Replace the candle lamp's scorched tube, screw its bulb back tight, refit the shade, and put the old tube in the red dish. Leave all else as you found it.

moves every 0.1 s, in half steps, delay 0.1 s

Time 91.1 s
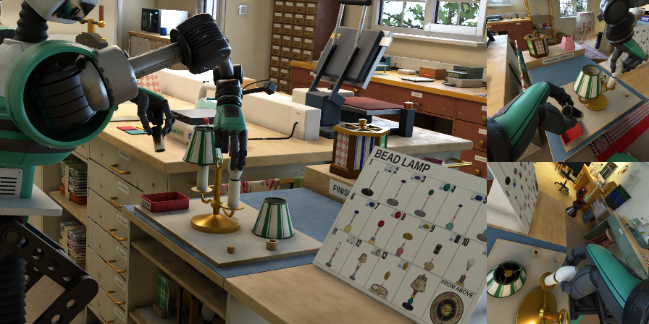C513 R500601664501600500511499401025t510526624i524566625m506566625r490543556l478541551e479529612 L448593713521582447407500464021t515471625i524435625m506434625r490458558l478459553e343598722

R500486500501498502500t501499500i500503500m500503500
R500466500502496499500t501498500i500504500m500504500
R500440500502492499500t503491500i500510500m500509500r500500503l501498502
R498420501501488497500t504485500i500515501m500514501r500498506l501498505
R511424502504468492500t504483500i500518500m500517500r500499504l501498505e487448473
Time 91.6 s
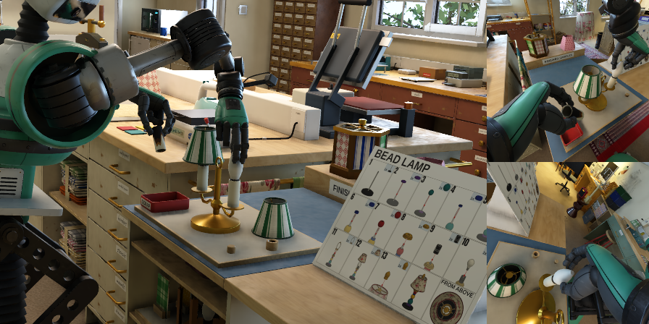C513 R500595664501600500513500401036t511521624i524572625m506572625r490543557l478541551e478526610 L448593713521582447407500464021t515471625i524436625m506434625r490458557l478459553e343598722

R531448503511440488500t502483500i500518500m500518500r500497504e495444456
R548474504515418483500t501488500i500511500r500498504l500500502
R555490507517410482500l500500502
R555502507517410482500
R553510508518410483500m500501500r500501502l500500502e527492403
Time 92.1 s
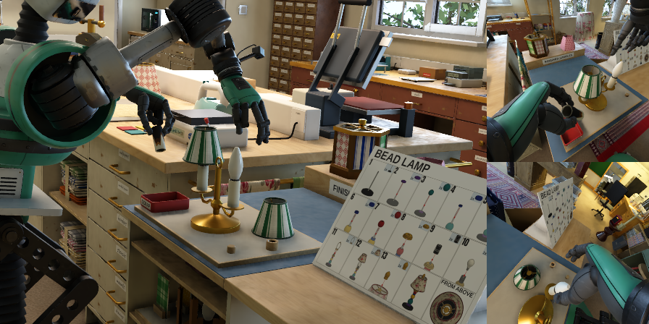C513 R509583666509599512561504421081t514499624i524595625m506594625r490540564l478539557e479515598 L448593713521582447407500464021t515471625i524436625m506434625r490458557l478459553e343598722

R552520509522408486500e529504395
R549532509524408489500
R542548509524408493500e543564388
R539564508525410498500e543588398
R534572509523418502500
